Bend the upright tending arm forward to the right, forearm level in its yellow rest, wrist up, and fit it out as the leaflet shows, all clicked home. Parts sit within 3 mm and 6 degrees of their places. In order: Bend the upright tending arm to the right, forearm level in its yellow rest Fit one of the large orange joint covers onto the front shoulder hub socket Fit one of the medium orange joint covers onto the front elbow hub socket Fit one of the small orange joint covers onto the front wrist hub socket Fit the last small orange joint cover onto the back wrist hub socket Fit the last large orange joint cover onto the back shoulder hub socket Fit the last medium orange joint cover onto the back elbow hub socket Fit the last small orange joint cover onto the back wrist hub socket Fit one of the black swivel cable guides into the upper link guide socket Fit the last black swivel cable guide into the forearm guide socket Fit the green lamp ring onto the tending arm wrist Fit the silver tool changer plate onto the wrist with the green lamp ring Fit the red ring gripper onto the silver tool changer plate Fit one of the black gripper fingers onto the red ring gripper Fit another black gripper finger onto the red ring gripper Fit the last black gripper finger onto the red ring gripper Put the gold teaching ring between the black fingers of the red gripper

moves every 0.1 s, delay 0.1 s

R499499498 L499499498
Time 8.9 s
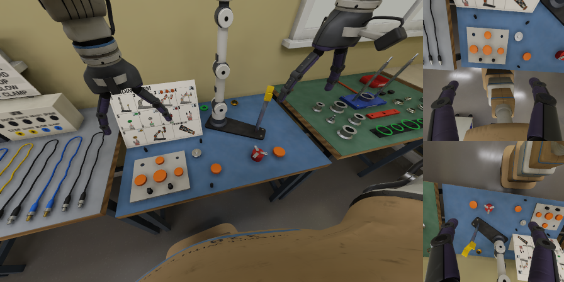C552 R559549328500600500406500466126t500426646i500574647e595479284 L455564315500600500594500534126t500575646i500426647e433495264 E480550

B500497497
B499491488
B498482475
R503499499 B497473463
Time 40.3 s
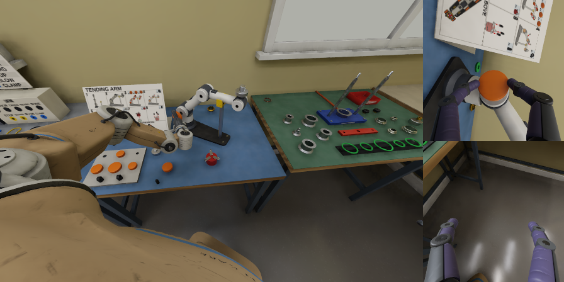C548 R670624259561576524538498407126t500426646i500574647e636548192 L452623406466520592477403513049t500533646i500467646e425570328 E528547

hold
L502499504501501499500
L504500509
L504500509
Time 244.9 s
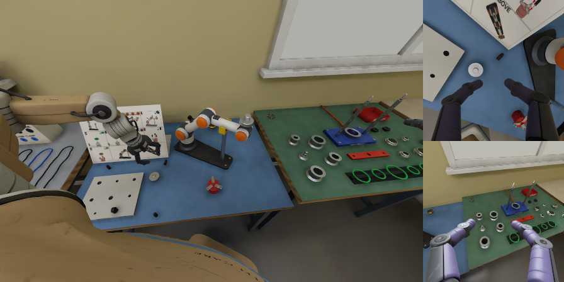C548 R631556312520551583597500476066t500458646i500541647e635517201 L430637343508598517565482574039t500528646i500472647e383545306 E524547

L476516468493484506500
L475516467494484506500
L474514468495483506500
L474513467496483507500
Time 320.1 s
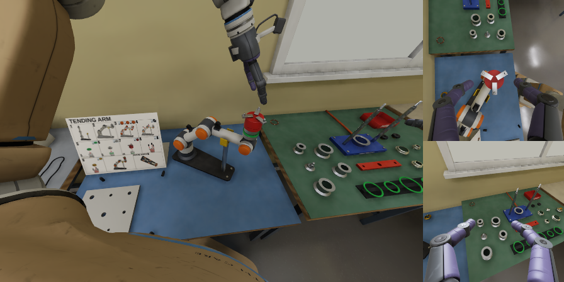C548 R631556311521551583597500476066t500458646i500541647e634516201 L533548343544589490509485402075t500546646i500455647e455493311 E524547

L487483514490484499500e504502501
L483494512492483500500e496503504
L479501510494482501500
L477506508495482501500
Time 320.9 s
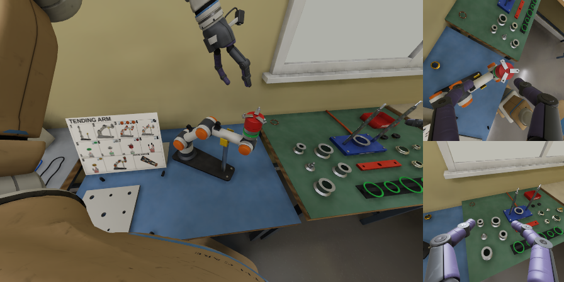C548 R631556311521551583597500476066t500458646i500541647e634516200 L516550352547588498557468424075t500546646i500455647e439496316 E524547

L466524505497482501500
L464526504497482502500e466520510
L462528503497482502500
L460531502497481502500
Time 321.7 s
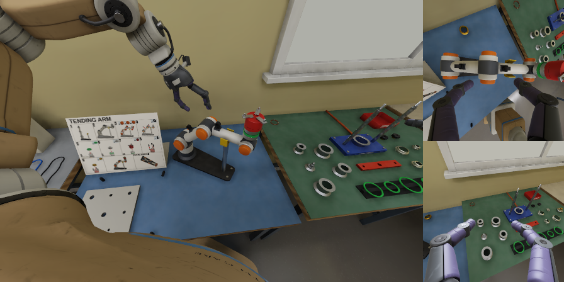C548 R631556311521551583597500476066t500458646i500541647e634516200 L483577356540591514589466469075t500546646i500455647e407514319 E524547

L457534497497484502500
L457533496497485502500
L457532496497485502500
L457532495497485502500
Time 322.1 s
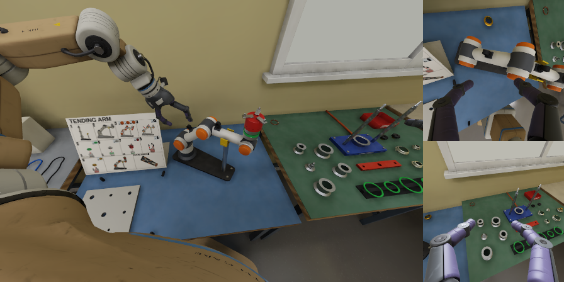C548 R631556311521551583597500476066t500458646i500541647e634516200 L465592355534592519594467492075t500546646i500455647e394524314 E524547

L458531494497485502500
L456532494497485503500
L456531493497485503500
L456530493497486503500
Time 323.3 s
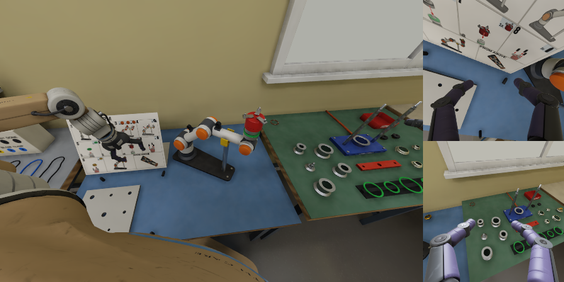C548 R631556311521551583597500476066t500458646i500541647e635516201 L407632346507597521581482556075t500546646i500455647e372544291 E524547

L455525488499484506500
L454524488499484506500
L455522488499484507500
L454523487499483508500
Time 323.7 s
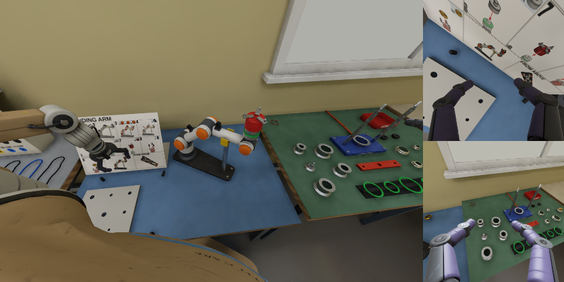C548 R631556311521551583597500476066t500458646i500541647e635516201 L387643341494598519566490574075t500546646i500455647e371545287 E524547

L455522487499482508500
L457520489500483508500
L462517490500485508500
L467514490500486508500
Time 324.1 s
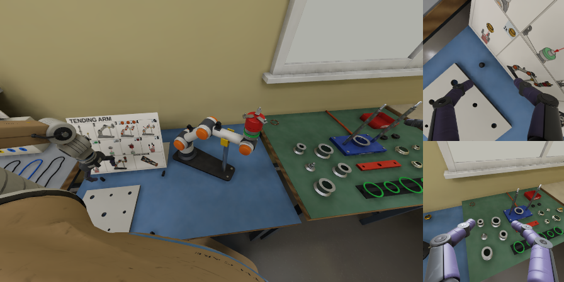C548 R631556311521551583597500476066t500458646i500541647e635516201 L368653336478597514546498589075t500546646i500455647e372546289 E524547

L481507494500491505500
L494501497
L500499498
hold
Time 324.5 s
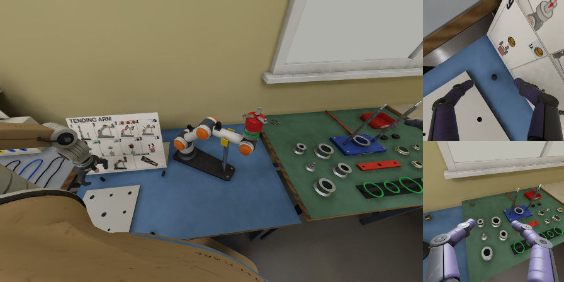C548 R631556311521551583597500476066t500458646i500541647e635516201 L363655335473596511539500592075t500546646i500455647e373546291 E524547

Lt500494500i500506500
L500500500t500488500i500512500
L499502500
L499503499t500488500i500512500
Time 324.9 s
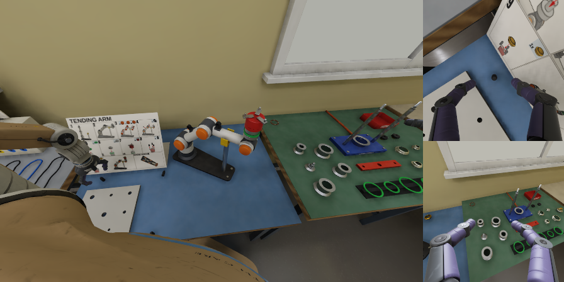C548 R631556311521551583597500476066t500458646i500541647e635516201 L363656335473596512539500592056t500536646i500463647e373546292 E524547

L499503499t500488500i500512500
L499503500t500491500i500509500
L498504500t500493498i500511497
L499504500t500496500i500505500
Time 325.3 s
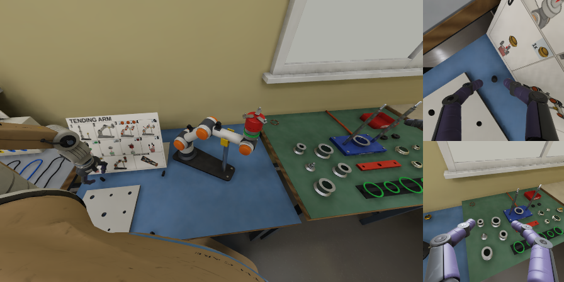C548 R631556311521551583597500476066t500458646i500541647e635516201 L362658335473596511539500592034t500525646i500475647e374547294 E524547

L499503500t500493498i500510497
L499503499t500486496i500518494
L499504499t500497499i500505499
L500504499t500504502i500494503e503504503
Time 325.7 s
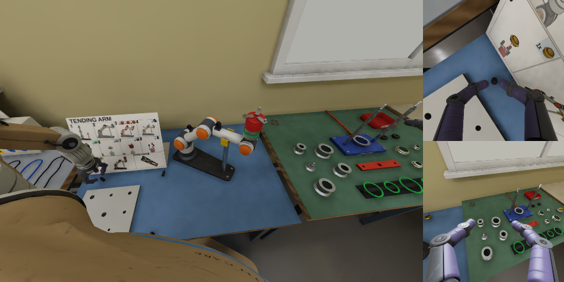C548 R631556311521551583597500476066t500458646i500541647e635516201 L361661335473596511539500592008t500514643i500489642e376547296 E524547

L500503499i500489504e502504501
L499503499e502504502
L500503499e503504504
L500503499t500501500e502504502
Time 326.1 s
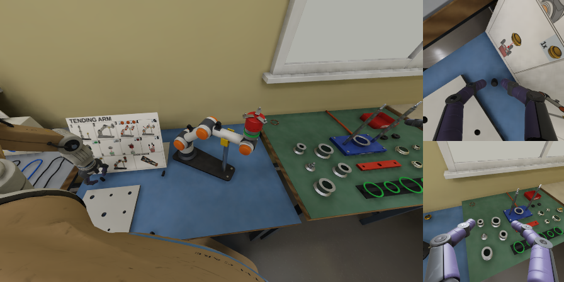C548 R631556311521551583597500476066t500458646i500541647e635516201 L361663335473596511539500592027t500522646i500479646e376549297 E524547

L500502499
L500501499
L500500500
L500501499
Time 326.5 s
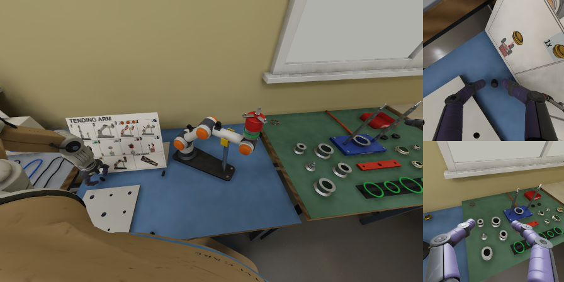C548 R631556311521551583597500476066t500458646i500541647e635516201 L361664335473596512539500592028t500523646i500478646e377550297 E524547

L500501499
L500500499
L500500499
L500501499
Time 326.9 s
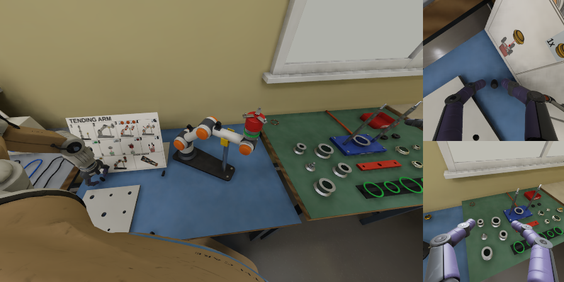C548 R631556311521551583597500476066t500458646i500541647e635516201 L361665335473596511539500592028t500523646i500478646e377550298 E524547

hold
L500499499
L500499499
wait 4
L501498498
L502498498
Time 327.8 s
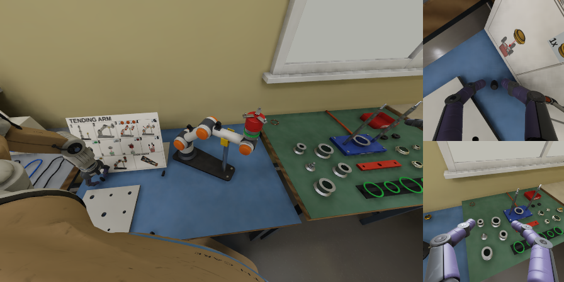C548 R631556311521551583597500476066t500458646i500541647e635516201 L361665335473596512539500592028t500523646i500478646e377550298 E524547

L502498498
hold
hold
L501498500t500497500i500502500
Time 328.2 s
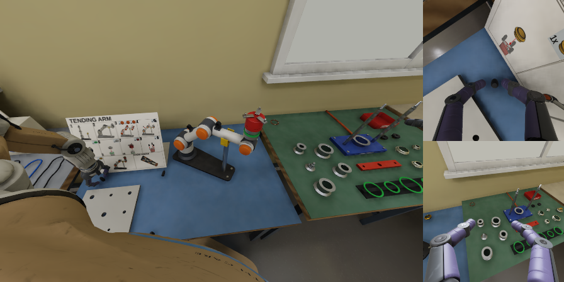C548 R631556311521551583597500476066t500458646i500541647e635516201 L361665335473596511539500592028t500523646i500478646e377550298 E524547

Lt500495500i500504500
Lt500495500
Lt500495500i500504500
Lt500495500i500504500
Lt500495500i500504500
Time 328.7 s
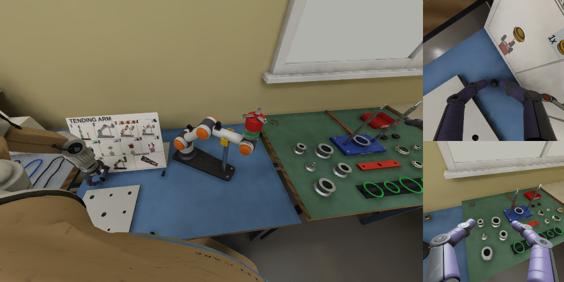C548 R631556311521551583597500476066t500458646i500541647e635516201 L362665335473596512539500592017t500517646i500482646e377550298 E524547

Lt500495500i500504500
Lt500495500i500505500
Lt500498499i500502499
Lt500496498i500507497
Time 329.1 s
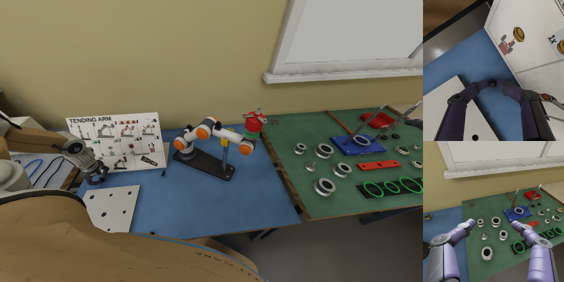C548 R631556311521551583597500476066t500458646i500541647e635516201 L362665335473596512539500592011t500512647i500485647e377550298 E524547

L500494499t500493496i500512495
L500490499t500492496i500513495
L501487500501501501500t500491496
L503487500502502501500
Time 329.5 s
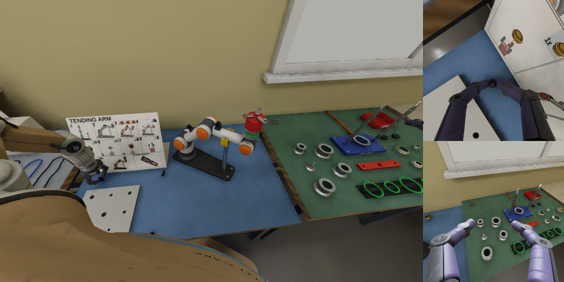C548 R631556311521551583597500476066t500458646i500541647e635516201 L362663335473596512539500592009t500512646i500486646e376549296 E524547

L507487500503502501500t500492497
L512486501504502500500
L518483502503503498500
L523479503502503497500
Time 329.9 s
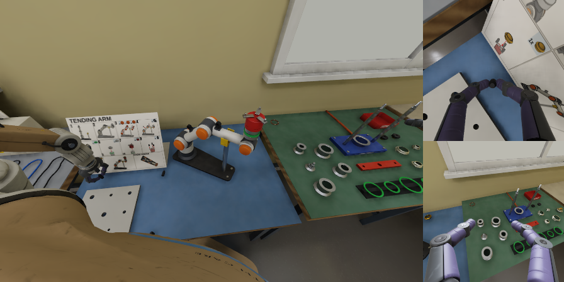C548 R631556311521551583597500476066t500458646i500541647e635516201 L365657336473595517543496590009t500512646i500486646e373546292 E524547

L529473505502504497500
L534468506503505497500
L537465506502505496500
L539464506501505496500
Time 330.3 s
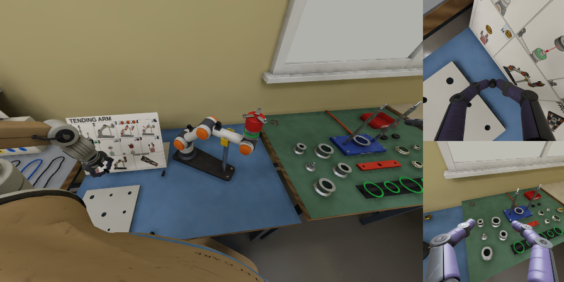C548 R631556311521551583597500476066t500458646i500541647e635516201 L378646339479595522548490587009t500512646i500486646e371543287 E524547

L540464506501505496500
L542463507500505496500
L541464507500505496500
L539466506500505496500
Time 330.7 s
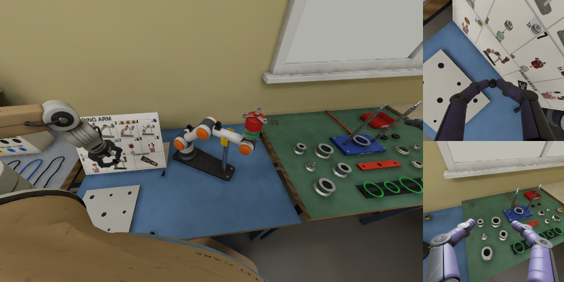C548 R631556311521551583597500476066t500458646i500541647e635516201 L396630342486596525554486583009t500512646i500486646e372542290 E524547

L528475504
L519484502499502499500
L513489501499502499500
L512489501500502499500
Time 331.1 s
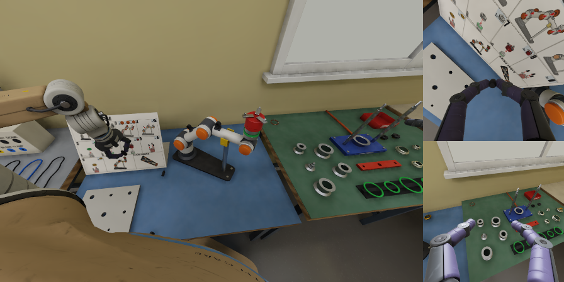C548 R631556311521551583597500476066t500458646i500541647e634516201 L407621344490596526558484580009t500512646i500486646e374542295 E524547

L512489501500502499500
L513490500500502499500
Re500500500 L516488501500503499500e506491510
Re500499501 L523481502500505498500e510481514
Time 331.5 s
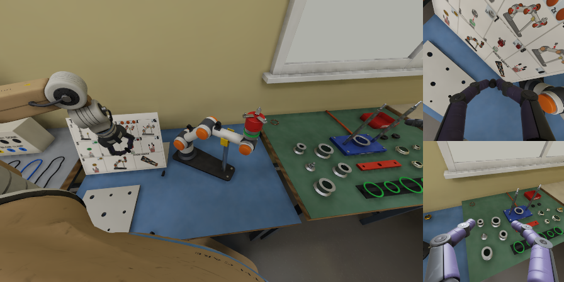C548 R631556311521551583597500476066t500458646i500541647e635516201 L412617345493596526560483578009t500512646i500486646e376541298 E524547

L530473503500507498500e515475518
L537468503500509499500e518470521
L541468502500511499500e522469521
L543469501500513499500e526469520
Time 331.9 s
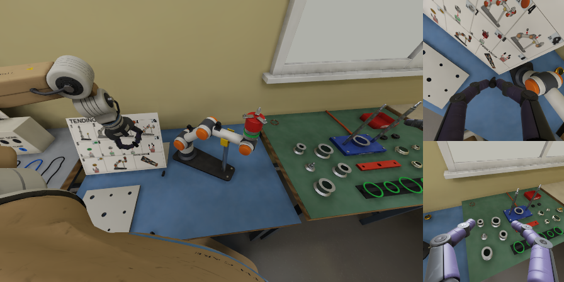C548 R631556311521551583597500476066t500458646i500541647e635516201 L426607346497596527568482571009t500512646i500486646e383529306 E524547

L545468500500514499500e530466518
L546469499500516499500e530465514
L545470498500517500500e531464510
L545471498500518500500e533468508
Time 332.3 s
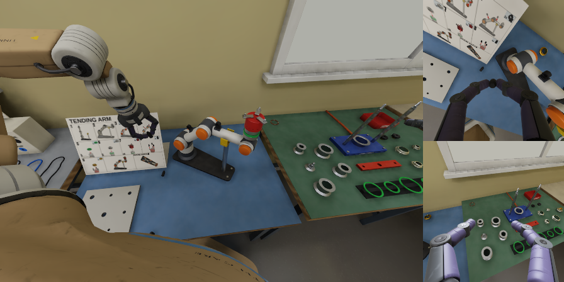C548 R631556311521551583597500476066t500458646i500541647e634516201 L445594347504596527582481554009t500512646i500486646e396514312 E524547

L545473497500518500500e531474507
L544474496500519500500
L542475496500519500500
L540477495500519500500
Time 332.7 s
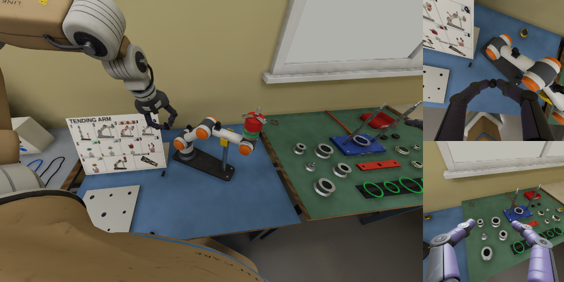C548 R631556311521551583597500476066t500458646i500541647e634516201 L465583346509596526594483530009t500512646i500486646e409504314 E524547

L540478495500520501500
L538480495501519501500
L537481494502518501500
L537482494502519501500e529487497
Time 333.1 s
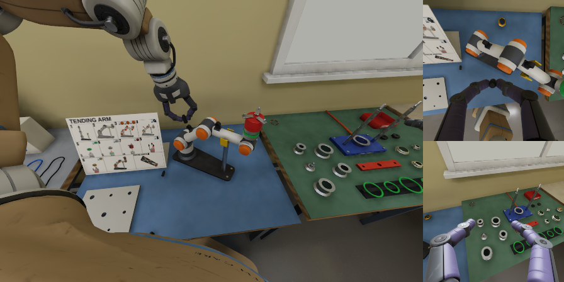C548 R631556311521551583597500476066t500458646i500541647e634516200 L482574344514596523599485502009t500512646i500486646e421498315 E524547

L536482494502519501500e529487496
L535482494502519501500e529490496
L535483494502519501500e530491495
L535484494502519502500
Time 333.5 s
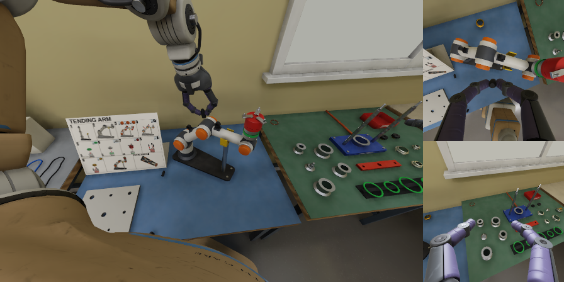C548 R631556311521551583597500476066t500458646i500541647e634516200 L498566341518596521596488474009t500512646i500486646e434492313 E524547

L535484495503518502500
L535484495504518502500
L535485494505518502500
L535485494505518503500
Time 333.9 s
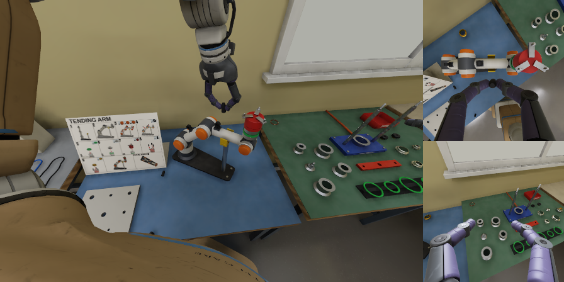C548 R631556311521551583597500476066t500458646i500541647e634516200 L514560339520596520585493448009t500512646i500486646e448489308 E524547

L534486495504517503500
L524490496503512502500
L509495498
hold
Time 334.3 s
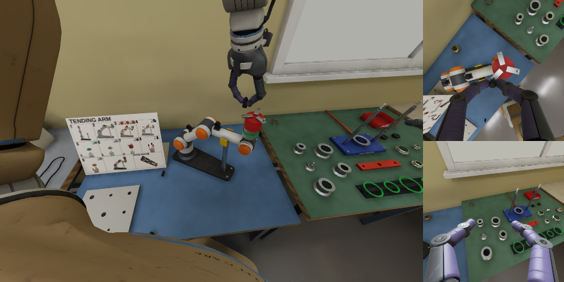C548 R630556311521551583597500476066t500458646i500541647e633516201 L526556338520596521573500431009t500512646i500486646e459488303 E524547

L497499500500500499500
hold
L499503499501500500500
L498510499502500501500
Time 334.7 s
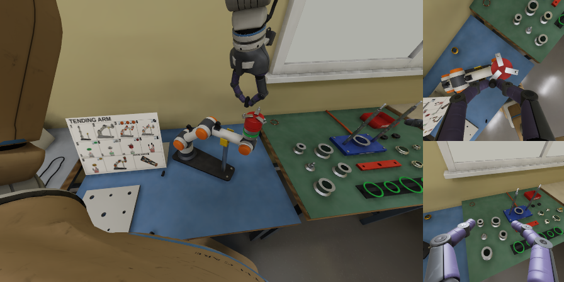C548 R630556311521551583597500476066t500458646i500541647e634516200 L527556338521596521573499431009t500512646i500486646e459488303 E524547

L498513500
L497511500
L497508500501500500500
L498506499
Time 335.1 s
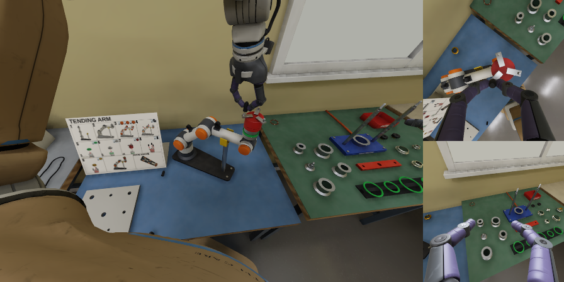C548 R630556311521551583597500476066t500458646i500541647e634516201 L526561338520596522573501431009t500512646i500486646e459490305 E524547

L499504499
hold
hold
L498499499
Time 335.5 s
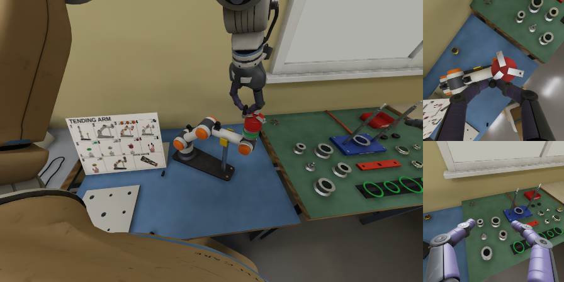C548 R630556311521551583597500476066t500458646i500541647e634516201 L526563338519595523573502431009t500512646i500486646e459490306 E524547

hold
hold
L496499500
hold
